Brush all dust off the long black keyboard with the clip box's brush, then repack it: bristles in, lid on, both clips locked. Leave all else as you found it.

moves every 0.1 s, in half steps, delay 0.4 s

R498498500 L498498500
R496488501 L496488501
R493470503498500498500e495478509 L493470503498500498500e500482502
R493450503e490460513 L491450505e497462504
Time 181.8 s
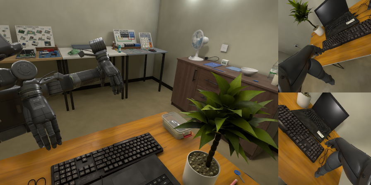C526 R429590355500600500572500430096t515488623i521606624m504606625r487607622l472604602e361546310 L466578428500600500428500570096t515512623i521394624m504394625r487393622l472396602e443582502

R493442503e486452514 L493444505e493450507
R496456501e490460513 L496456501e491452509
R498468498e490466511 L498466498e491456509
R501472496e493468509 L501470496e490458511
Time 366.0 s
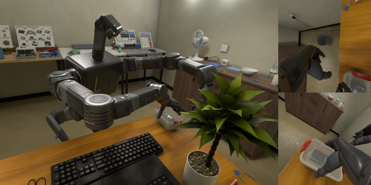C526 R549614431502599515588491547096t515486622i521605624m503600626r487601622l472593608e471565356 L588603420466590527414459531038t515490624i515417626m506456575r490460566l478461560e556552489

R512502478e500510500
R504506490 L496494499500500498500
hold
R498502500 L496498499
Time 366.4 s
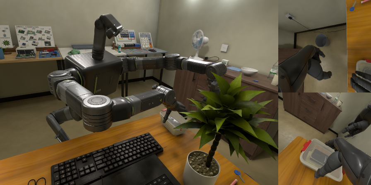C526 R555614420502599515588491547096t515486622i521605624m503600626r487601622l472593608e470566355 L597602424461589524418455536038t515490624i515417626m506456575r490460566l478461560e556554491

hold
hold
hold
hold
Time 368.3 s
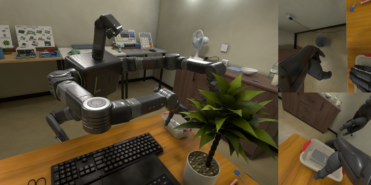C526 R557615418503599515588490547096t515482620i521607624m503603626r487604623l472594607e469567355 L596601424462589524418456536038t515490624i515417626m506456575r490460566l478461560e556553491

Rt498500500l499504497
Rt500499500l499504497
Rt502501500
R498484500t500501500
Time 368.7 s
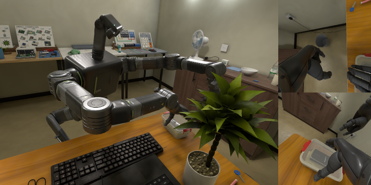C526 R557616418502599515588491547096t516480618i521616620m504613622r487613618l473606601e470568355 L596601424462589524418456536038t515490624i515417626m506456575r490460566l478461560e556553491

R498460500
R493434503t499500500
R483422507
R467420515e489454494
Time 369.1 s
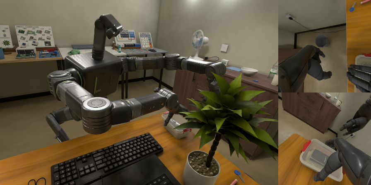C526 R557616418502599515588491547096t516479619i521613621m504613621r487614618l472611598e470568355 L596601424462589524418456536038t515490624i515417626m506456575r490460566l478461560e556553491

R448420524e480448489
R434420532e476446488
R428422535e475450490
R443438529
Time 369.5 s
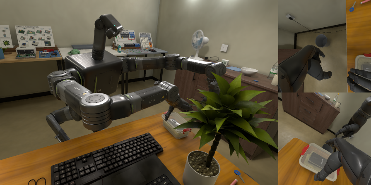C526 R557607418503599515588490547096t515481619i521613621m504613621r487614618l472611597e469563355 L596601424462589524418456536038t515490624i515417626m506456575r490460566l478461560e556553491

R467466515
hold
hold
hold
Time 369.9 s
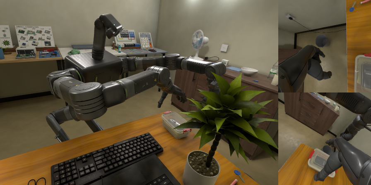C526 R545590424503599515588490546096t515480619i521613621m504613621r487614618l472611597e464552352 L596601424462589524418456536038t515490624i515417626m506456575r490460566l478461560e556553491

hold
hold
hold
hold
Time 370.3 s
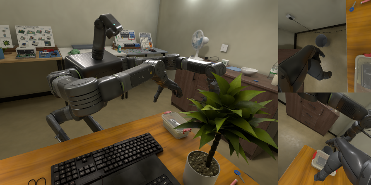C526 R541586426502599515588491546096t515480619i521613621m504613621r487614618l472611597e463549352 L596601424462589524418456536038t515490624i515417626m506456575r490460566l478461560e556553491

hold
hold
hold
hold
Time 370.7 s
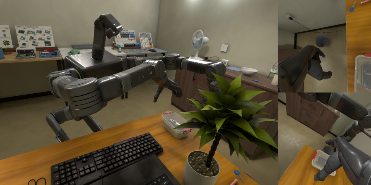C526 R541586426502599515588491547096t515480619i521613621m504613621r487614618l472611597e463549352 L596601424462589524418456536038t515490624i515417626m506456575r490460566l478461560e556553491

hold
hold
hold
hold
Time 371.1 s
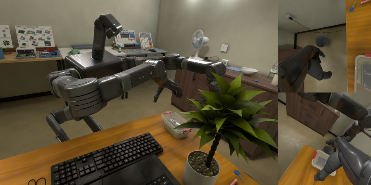C526 R541586426502599515588491547096t515480619i521613621m504613621r487614618l472611597e463549352 L596601424462589524418456536038t515490624i515417626m506456575r490460566l478461560e556553491

hold
hold
hold
hold
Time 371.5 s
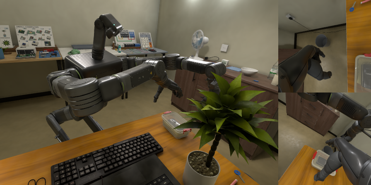C526 R541586426502599515588491547096t515480619i521613621m504613621r487614618l472611597e463549352 L596601424462589524418456536038t515490624i515417626m506456575r490460566l478461560e556553491

done
